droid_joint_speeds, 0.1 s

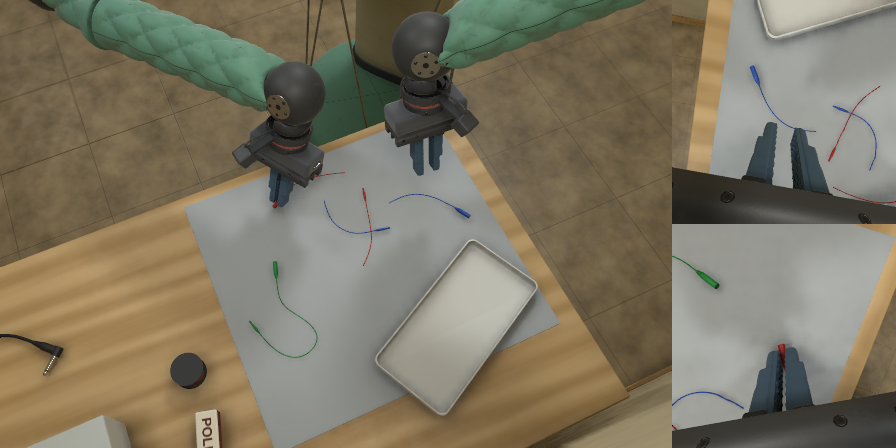R joints 85 15 -85 104 -114 96 92, 727 148 26, 33 -3 -94, -10 -100 -1, 5. L joints -31 128 28 133 -88 69 -66, 598 346 94, 19 22 -96, 76 -65 0, 16. Torso joints 534. Camera 1090 464 914, -37 -21 -90, -48 88 -1

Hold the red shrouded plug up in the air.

[0.04, 0.06, 0.29, -0.07, 0.16, -0.23, -0.25, 1.00, -0.30, 0.33, 0.23, -0.08, -0.02, -0.23, -0.08, 0.86, 0.000]
